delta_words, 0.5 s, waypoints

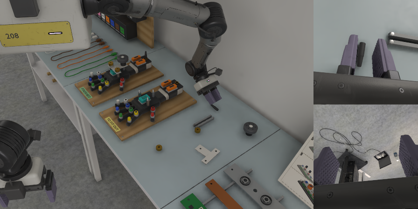R -295 622 387, 0 100 0, 99 0 12, 94. L 256 906 1042, 48 59 -65, -80 0 -60, 26. Base. Camera 958, 0 67 74, 100 1 0

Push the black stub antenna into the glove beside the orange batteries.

R right 0 L right 4 down 28 away 1 tipnear 1 cw 2 tipright 1 B500500500
